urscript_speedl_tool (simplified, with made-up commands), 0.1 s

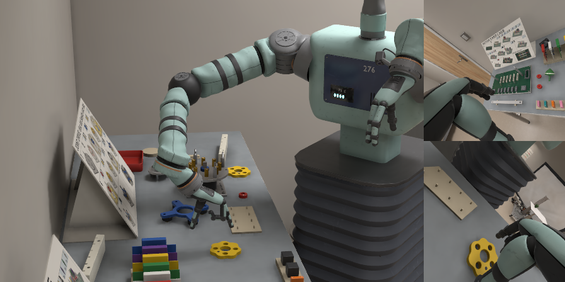R 3 792 1584, 1 100 0, 100 -1 7, 59, tips 13 -9 104, 12 88 104, 6 37 62. L 338 455 1318, 0 100 0, 62 0 78, 81, tips 13 10 103, 18 -89 104, 3 -90 105. Base. Camera 859, 0 34 94, 100 0 0

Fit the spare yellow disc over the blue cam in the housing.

right: speedl(in_tool([-0.056, 0.063, 0.028, 0.03, 0.01, -0.56]), a=5)
right: rq_move(69)
right: set_thumb([0.000, 0.000, 0.000])
right: set_index([0.000, 0.000, 0.000])
right: set_middle([0.000, 0.000, 0.000])
left: speedl(in_tool([-0.005, 0.000, 0.001, 0.00, 0.00, 0.00]), a=5)
left: rq_move(0)
left: set_thumb([0.000, 0.000, 0.000])
left: set_index([0.000, 0.000, 0.000])
left: set_middle([0.000, 0.000, 0.000])
set_base([0.000, 0.000, 0.00])
